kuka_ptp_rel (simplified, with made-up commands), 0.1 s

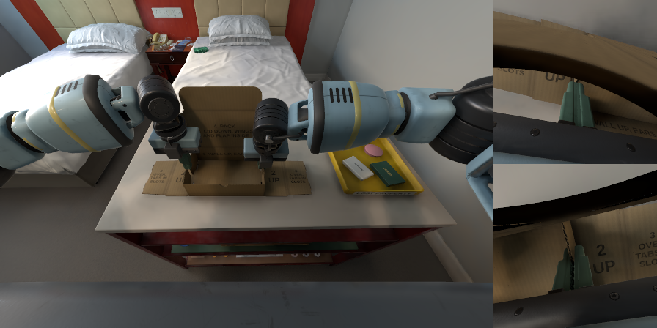R joints 123 20 -104 100 -102 75 -97, 526 -50 858, 24 0 -97, -1 -100 0, 2. L joints 113 39 -85 103 86 -93 65, 506 173 885, 0 0 -100, 2 -100 0, 0. Torso joints 378. Base. Head 0 52. Camera 199 0 1274, 62 0 -78, 0 -100 0

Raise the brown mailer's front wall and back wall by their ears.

R: GRIP(32.2)
L: GRIP(0.1)
